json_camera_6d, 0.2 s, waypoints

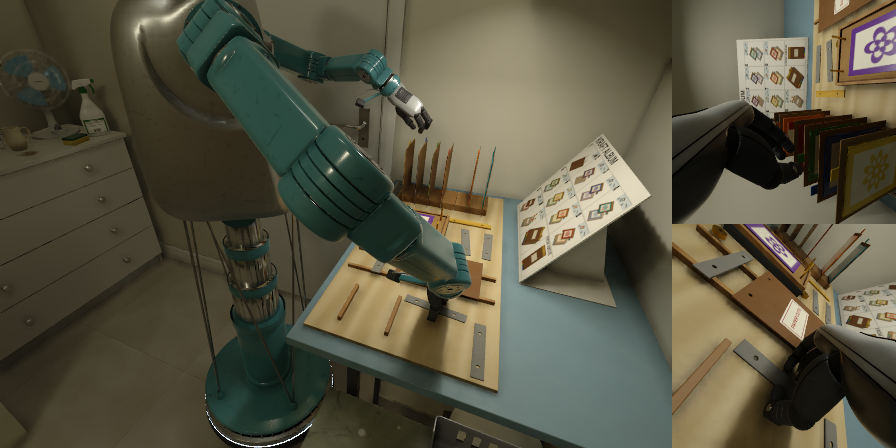R 216 185 721, 0 85 52, 50 -45 74, 12, tips 17 28 106, 17 67 108, 6 43 74. L 244 -292 1011, 45 43 79, -66 -44 61, 15, tips 16 -32 124, 21 -62 125, 4 -62 125. Base. Camera 540, -1 -85 -52
{"right": {"position": [0.216, 0.185, 0.721], "rotation": [-0.867, -0.258, 0.426, 0.498, -0.454, 0.739], "gripper": 0.012, "thumb": [0.017, 0.028, 0.106], "index": [0.017, 0.067, 0.108], "middle": [0.006, 0.043, 0.074]}, "left": {"position": [0.244, -0.292, 1.011], "rotation": [-0.603, 0.793, -0.085, -0.659, -0.436, 0.613], "gripper": 0.015, "thumb": [0.016, -0.032, 0.124], "index": [0.021, -0.062, 0.125], "middle": [0.004, -0.062, 0.125]}, "base": [0.000, 0.000, 0.000]}

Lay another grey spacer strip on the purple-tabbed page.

{"right": {"position": [0.216, 0.186, 0.721], "rotation": [-0.867, -0.259, 0.426, 0.498, -0.454, 0.739], "gripper": 0.013, "thumb": [0.017, 0.027, 0.106], "index": [0.017, 0.067, 0.108], "middle": [0.006, 0.043, 0.075]}, "left": {"position": [0.277, -0.298, 1.044], "rotation": [-0.375, 0.797, -0.474, -0.905, -0.205, 0.372], "gripper": 0.015, "thumb": [0.016, -0.032, 0.124], "index": [0.021, -0.062, 0.125], "middle": [0.005, -0.062, 0.125]}, "base": [-0.001, 0.000, 0.000]}
